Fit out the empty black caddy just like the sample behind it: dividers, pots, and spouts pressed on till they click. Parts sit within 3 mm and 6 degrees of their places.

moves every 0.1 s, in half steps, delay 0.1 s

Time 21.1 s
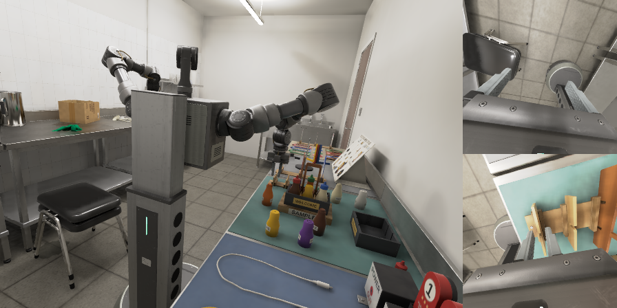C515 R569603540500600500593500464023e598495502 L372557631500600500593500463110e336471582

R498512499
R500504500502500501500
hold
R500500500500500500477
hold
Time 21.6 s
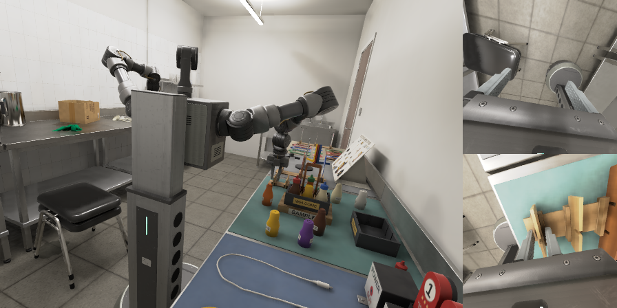C515 R569606540500600500593500464023e598498503 L372557631500600500593500463110e336471582

hold
hold
hold
hold
R500486500
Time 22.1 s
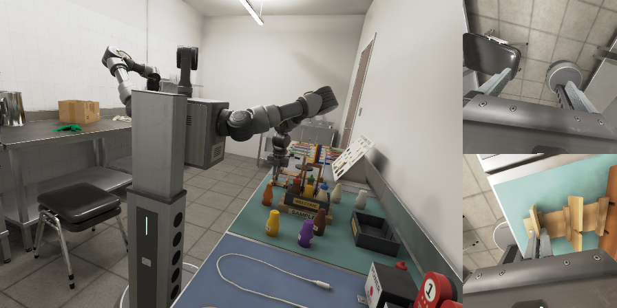C515 R569607540500600500593500464004e598497503 L372557631500600500593500463110e336471582

R500474500
R499468497
R500468491
R507462479500504500500
R516454463500512500500
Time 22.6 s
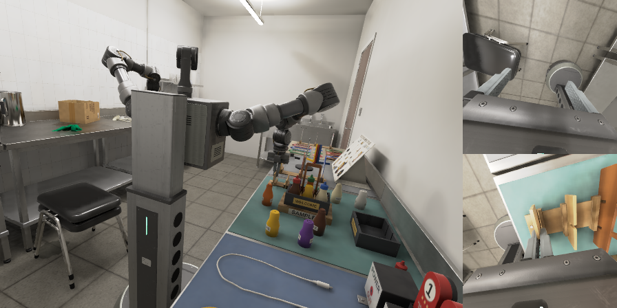C515 R569601540500600500594500465004e597494500 L372557631500600500593500463110e336471582

R524440443500518500500
R529432429500524500500e505504378
R533428422498528499500
R538430423497530501500
R538440430497528501500
